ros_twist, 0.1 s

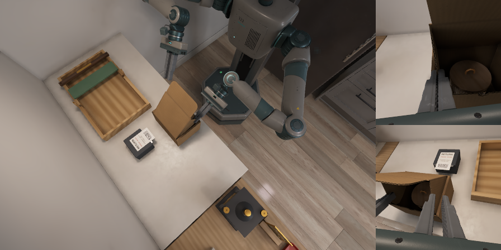R 627 -106 268, 65 30 -69, 6 -94 -34, 14. L 672 114 163, 87 -7 -49, -5 -100 5, 2. Base. Camera 928 313 1069, -22 -22 -95, -68 73 -1

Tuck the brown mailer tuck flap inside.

right_twist: {linear: {x: 0.093, y: 0.146, z: 0.127}, angular: {x: 0.59, y: 0.44, z: 0.55}}
right_gripper: {position: 0.014}
left_twist: {linear: {x: 0.000, y: 0.000, z: 0.000}, angular: {x: 0.00, y: 0.00, z: 0.00}}
left_gripper: {position: 0.000}
cmd_vel: {linear: {x: 0.000, y: 0.000}, angular: {z: 0.00}}
